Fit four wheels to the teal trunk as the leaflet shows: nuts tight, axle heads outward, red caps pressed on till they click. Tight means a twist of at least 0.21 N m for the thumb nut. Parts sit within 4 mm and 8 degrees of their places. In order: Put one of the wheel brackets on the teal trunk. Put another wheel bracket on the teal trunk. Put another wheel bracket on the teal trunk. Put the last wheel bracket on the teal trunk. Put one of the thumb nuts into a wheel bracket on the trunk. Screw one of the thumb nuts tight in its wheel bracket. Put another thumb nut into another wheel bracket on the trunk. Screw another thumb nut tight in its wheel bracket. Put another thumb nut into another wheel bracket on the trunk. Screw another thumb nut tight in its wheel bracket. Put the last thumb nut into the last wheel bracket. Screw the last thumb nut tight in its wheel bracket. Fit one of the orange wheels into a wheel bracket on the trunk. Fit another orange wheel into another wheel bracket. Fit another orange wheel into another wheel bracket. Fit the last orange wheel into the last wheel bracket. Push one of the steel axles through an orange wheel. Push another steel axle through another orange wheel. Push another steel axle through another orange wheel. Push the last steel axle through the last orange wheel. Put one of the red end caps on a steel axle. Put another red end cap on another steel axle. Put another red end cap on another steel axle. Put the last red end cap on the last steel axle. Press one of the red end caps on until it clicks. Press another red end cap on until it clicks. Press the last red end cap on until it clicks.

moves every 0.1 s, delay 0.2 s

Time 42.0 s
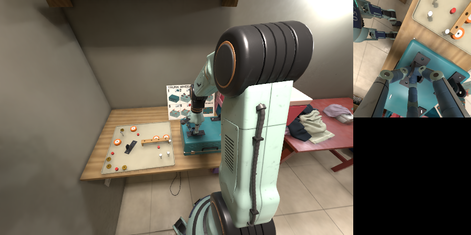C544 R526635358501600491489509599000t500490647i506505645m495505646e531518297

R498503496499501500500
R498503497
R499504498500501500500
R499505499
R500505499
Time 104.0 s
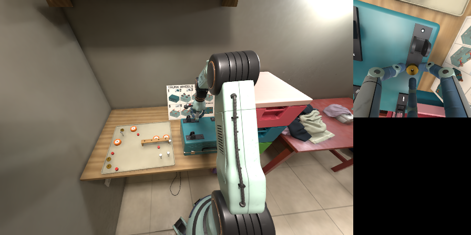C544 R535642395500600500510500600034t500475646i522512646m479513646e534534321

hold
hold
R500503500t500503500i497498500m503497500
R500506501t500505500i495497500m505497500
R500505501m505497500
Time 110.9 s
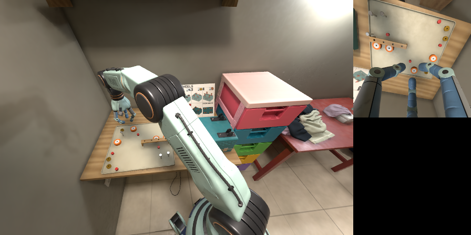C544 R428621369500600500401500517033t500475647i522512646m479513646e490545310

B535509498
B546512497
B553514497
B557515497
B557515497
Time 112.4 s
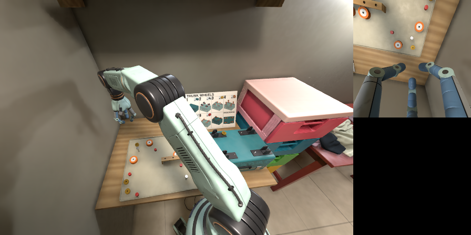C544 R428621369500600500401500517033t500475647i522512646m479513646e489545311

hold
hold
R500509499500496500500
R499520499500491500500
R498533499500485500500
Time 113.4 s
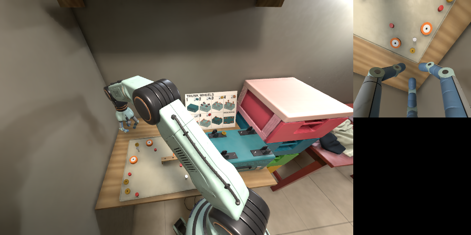C544 R427641369500600500401500487033t500475647i522512646m479513646e487550313

R499552500501490501500
R500547500501493501500
R501536499
R500523500500499500500
R500512500500499500500
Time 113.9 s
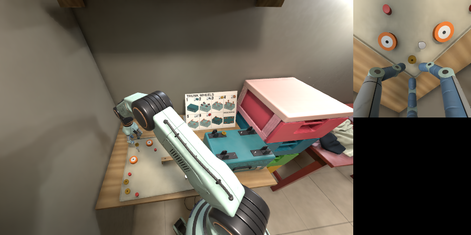C544 R427670368500600500406500466033t500475647i522512646m479513646e481563318

hold
hold
hold
hold
R500506500
R500512500
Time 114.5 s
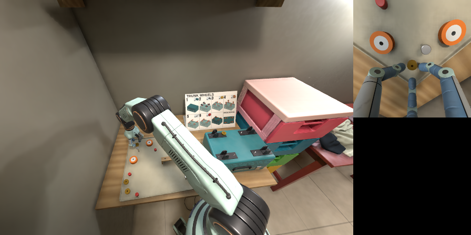C544 R427677368500600500407500464033t500475647i522512646m479513646e480567319

R500514500
R500512500
R500511500
R500509500
R500505500
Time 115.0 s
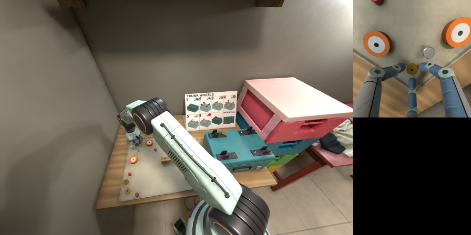C544 R427682368500600500407500465033t500475647i522512646m479513646e479570320

hold
hold
Rt500505500i496498500m504497500
hold
Rt500505500i496498500
Rt500505500i496498500m504497500
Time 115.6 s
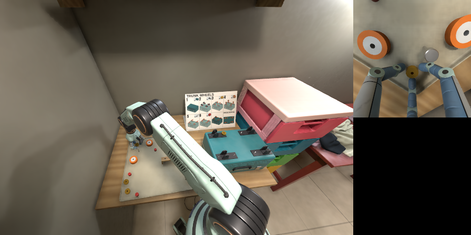C544 R427685368500600500406500465032t500476647i521512646m479512646e479572320

Rt500505500i496497500m504497500
Rt500503498i496498498m504498498
Rt500507496i490494495m510494495
Rt500512494i484491491m516491491
R500498500t500513494i484491491m516491491
R500489500
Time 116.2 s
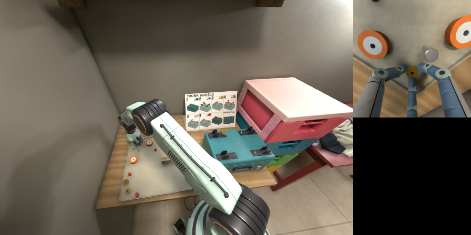C544 R427685368500600500407500465023t500481646i517510647m483510647e479572320

R502478500
R511468500500498500500i486491492m514491492
R521461500500495500500
R529459500500493500500
R536459500500493500500
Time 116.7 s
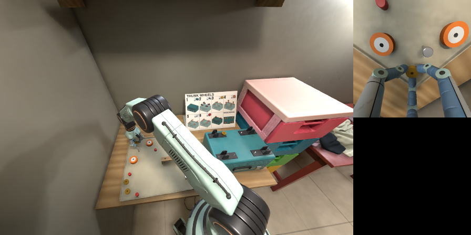C544 R429676368500600500407500463021t500482646i516510646m484510646e481564319

R540463499500494500500
R544466499499494499500
R547469500499494499500
R548473500500495499500
R549475499500496499500
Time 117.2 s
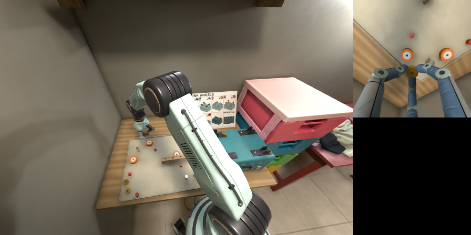C544 R449655368499600500412500452021t500482646i516510646m484510646e496543314

R550477499499497499500
R551479500499497499500
R551481500
R553483500500498500500
R553485500
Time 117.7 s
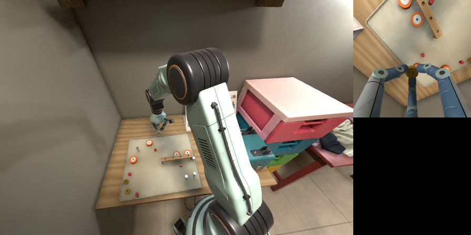C544 R476641368499600500416500446021t500482646i516509646m484510646e512528307

R554485500
R553486499i486491492m513490492
R553488499
R554489500499501499500
R555490500
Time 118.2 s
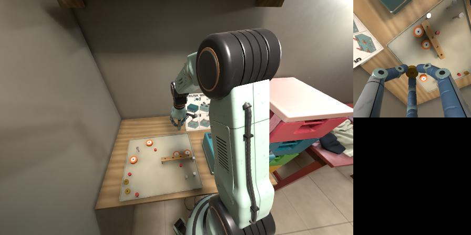C544 R503633368499600501417499444021t500482646i516509646m484510646e525520299

R554491500500502499500
R554493500
R555494500500502499500
R555495500
R556495500500501499500
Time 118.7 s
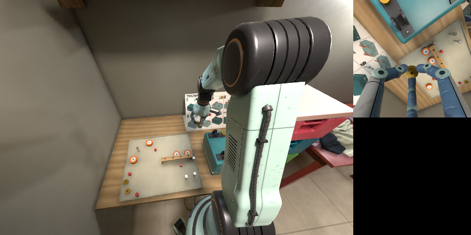C544 R536627368499600500416499446021t500481646i516509646m484509646e535517295

R555497500
R555499500
R555501500
R556502500500499499500
R555505500500497499500
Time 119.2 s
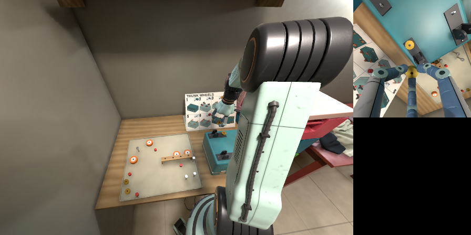C544 R566625367499600500415499447021t500481646i516509646m484509646e543518297

R554508500500496499500
R551513500500496499500
R543517500500495499500
R528519500500496499500i487490492
R512518501
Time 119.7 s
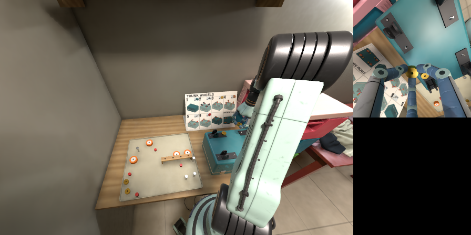C544 R594628367499600500418499443021t500481646i516509646m484509646e556523304

R502511501
hold
R500500500
hold
hold
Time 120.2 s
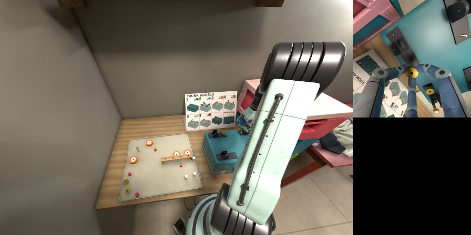C544 R604636367500600500420500440021t500481646i516509646m484509646e561526308

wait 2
R500501500
R500503500
R500505500
R499506500
R499506500
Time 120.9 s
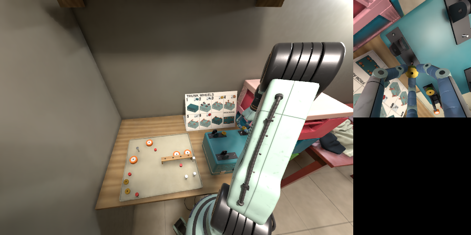C544 R604637367500600500420500440021t500481646i516509646m484509646e561526309

R500506500
R500506500
R500505500
R500505500
R500505499
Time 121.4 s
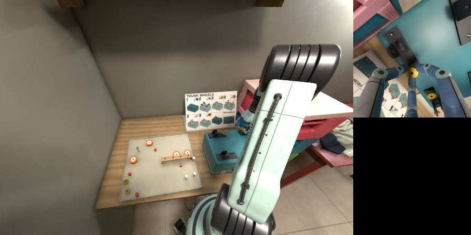C544 R604640367500600500420500440021t500481646i516509646m484509646e562527310

R499505499
R500505500
R500506500
R500507500
R499505500i487491493m512490493
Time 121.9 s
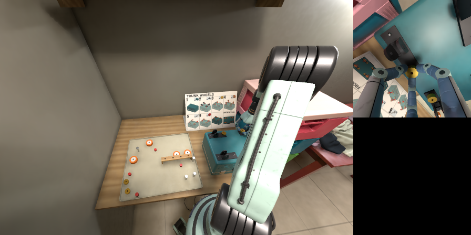C544 R604643367500600500420500440021t500481646i517509646m484509646e563528311

R500500500
hold
hold
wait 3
R499500501500507500500
R499500501500517500500
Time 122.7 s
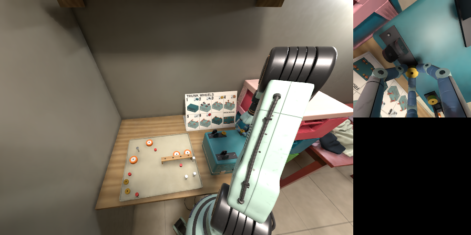C544 R604644367500600500420500440021t500481646i517509646m484509646e563529312

R500500500500533500500
R500500500500546500500i486493493m510489493
R500501500500551500500
R500500500500552500500
R499500500500552500500
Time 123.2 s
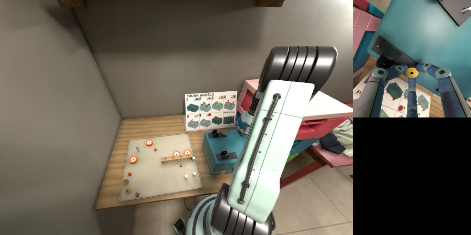C544 R604644367500600500401500483021t500481646i517508646m485509646e563529311

R499500500500552500500i488492494
R500500500500552500500
R500500500500552500500
R500500500500553500500
R500500500500552500500
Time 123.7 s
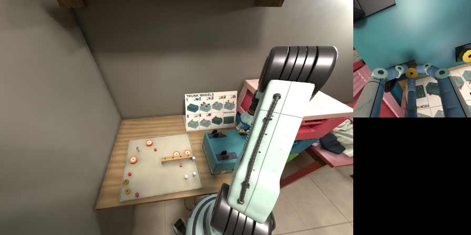C544 R604644367501600501432500573021t500481646i516509646m483508646e563528311

R499500500500553500500
R499500500500552500500
R499500500500552500500
R499500500500553500500i490491494m513491493
R499500500500552500500
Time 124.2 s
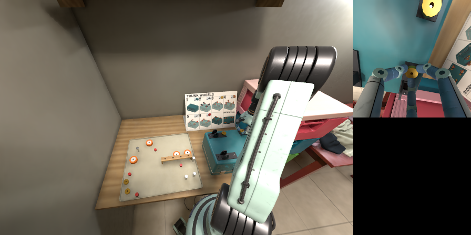C544 R604644367501600500525500597021t500481646i516509646m483508646e562529311

R499500500500553500500
R499500500500553500500
R499500500500553500500
R499500500500552500500
R499500500500552500500
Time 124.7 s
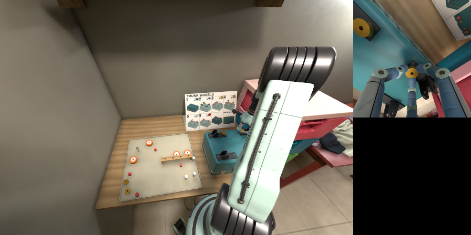C544 R604644367500600500595500531021t500482646i516509646m483509646e563529312

R499500500500553500500
R499500500500552499500
R499500500500552499500
R499500500500553500500
R499500501500553500500i487491493m511488493
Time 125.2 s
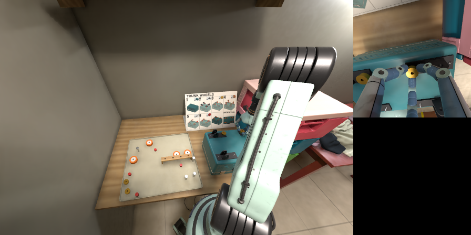C544 R604644367500600500583500445021t500482646i517509646m484510646e563529312

R499500501500552500500
R499500500500552500500
R499500500500548500500
R499500501500530500500
hold
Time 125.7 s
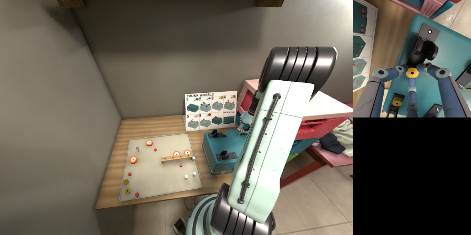C544 R604644367500600500498500400021t500482646i517509646m485510646e563529312

hold
R500500500500500500500
hold
Rt500509496i490494496m508492496
R499500501499498500500t500503499i496498499m503497499
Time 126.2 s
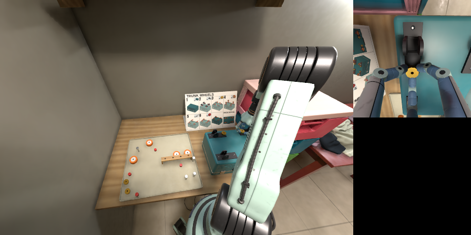C544 R604644367500600500462500408021t500482646i517509646m485509646e563529312

R499500501499497500500t500499500i501500500m499501500
R500499500500494500500t500497500i503501500m497502500
R500497500500488500500t500496500i504502500m496502500
R500494500500470500500
R501493500500452500500t500497500
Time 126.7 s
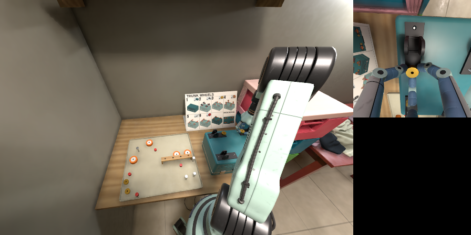C544 R604644367500600500466500406025t500480647i519510647m483511646e563529312

R501495500500444500500i500501500m498501500
R500498500500443501500t500498500i500501500
R500499500500443501500m498500500
R500500500500444500500
R500500500501444500500m499500500
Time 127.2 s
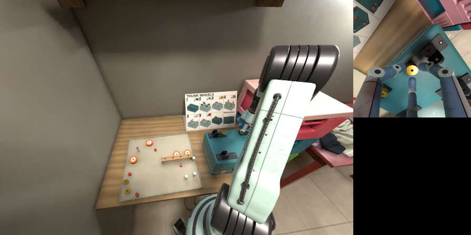C544 R604641367500600499549499413033t500476646i522512647m480512646e562528311

R500500500500443501500
R500500500500443501500
R500500500500444500500
R500500500500443500500
R500500500500444501500
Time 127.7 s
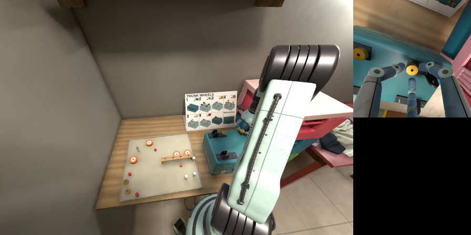C544 R604641367500600500600500492034t500475647i522512647m478512646e562528310

R500500500500443501500
R500500500501443500500
R500500500501443500500
R501500500500444500500
R501500501500444500500
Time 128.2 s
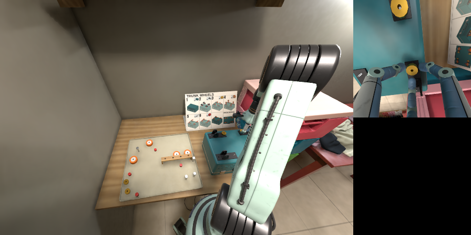C544 R604641367500600500554500584034t500475647i522512647m478512646e562528310

R500500500500443500500
R500500500500443500500
R500500500500443500500
R500500500500444500500
R500500500500443500500
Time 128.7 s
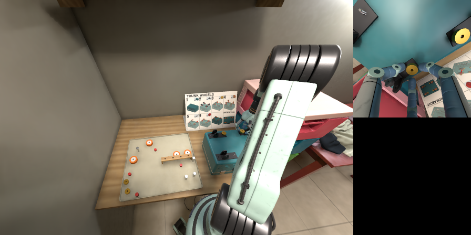C544 R604641367500600501441499581034t500475647i522512647m478512646e562528310

R500500500500444500500
R499500500500443500500
R499501500500442500500
R500502500500447500500
R500502500500468500500
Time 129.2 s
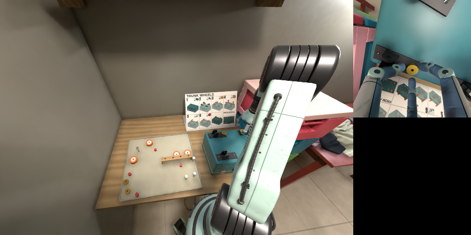C544 R604641367500600500401500486034t500475647i522512647m478512646e562528311

R500501500500490500500
hold
R500500500500500500500
hold
Rt500505500i495498500m504498500
R500502499
R501504499t500505500i495497500m504498500
